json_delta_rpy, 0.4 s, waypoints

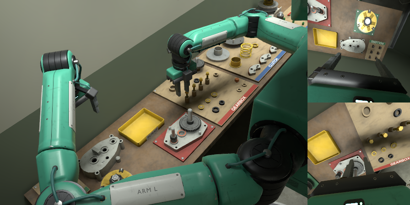R 526 -66 124, 0 0 -100, -26 -97 0, 31. L 597 348 263, 1 -1 -100, 0 100 -1, 110. Base. Camera -32 628 880, 54 -51 -67, -75 -66 -10

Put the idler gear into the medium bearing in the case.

{"right": {"position": {"x": 66.3, "y": -142.4, "z": -2.3}, "rotation": {"roll": -0.3, "pitch": 0.4, "yaw": 1.6}}, "left": {"position": {"x": 0.1, "y": -0.4, "z": 0.1}, "rotation": {"roll": 0.1, "pitch": 0.0, "yaw": 0.0}}, "base": {"forward": 0.1, "left": 0.1, "turn_left": 0.0}}
